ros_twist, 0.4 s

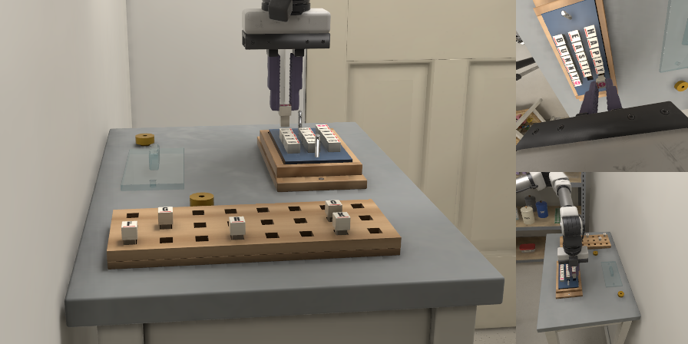R 529 -365 939, 0 0 -100, 93 -36 1, 15. Base. Camera 1052 552 1168, -44 -84 -30, -88 47 0

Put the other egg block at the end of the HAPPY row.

twist: {linear: {x: -0.001, y: -0.003, z: -0.037}, angular: {x: 0.00, y: 0.00, z: 0.00}}
gripper: {position: 0.000}
cmd_vel: {linear: {x: 0.000, y: 0.000}, angular: {z: 0.000}}
